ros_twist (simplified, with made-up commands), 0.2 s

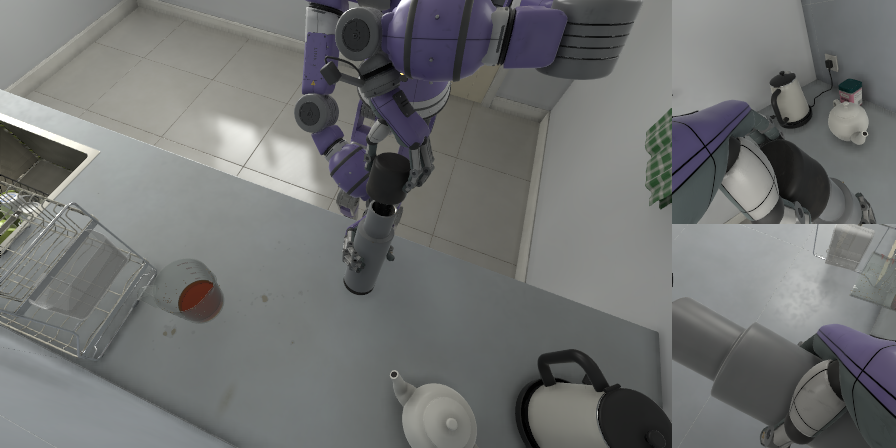R 516 110 173, 73 61 31, 59 -79 16, 50, tips 14 12 126, 21 80 124, 4 75 125, -13 80 122. L 440 88 359, 29 2 -96, -22 -97 -9, 65, tips 16 -7 124, 23 -86 125, 5 -88 125, -11 -82 121. Camera 814 129 835, -45 -16 -88, -38 92 2

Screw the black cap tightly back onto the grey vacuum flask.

right_twist: {linear: {x: -0.007, y: -0.007, z: -0.003}, angular: {x: 0.04, y: 0.02, z: 0.00}}
right_gripper: {position: 0.035}
right_thumb: {thumb_x: 0.000, thumb_y: 0.000, thumb_z: 0.000}
right_index: {index_x: 0.000, index_y: 0.000, index_z: 0.000}
right_middle: {middle_x: 0.000, middle_y: 0.000, middle_z: 0.000}
right_ring: {ring_x: 0.000, ring_y: 0.000, ring_z: 0.000}
left_twist: {linear: {x: 0.008, y: 0.000, z: -0.021}, angular: {x: 0.00, y: 0.00, z: 0.00}}
left_gripper: {position: 0.049}
left_thumb: {thumb_x: 0.000, thumb_y: 0.000, thumb_z: 0.000}
left_index: {index_x: 0.000, index_y: 0.000, index_z: 0.000}
left_middle: {middle_x: 0.000, middle_y: 0.000, middle_z: 0.000}
left_ring: {ring_x: 0.000, ring_y: 0.000, ring_z: 0.000}
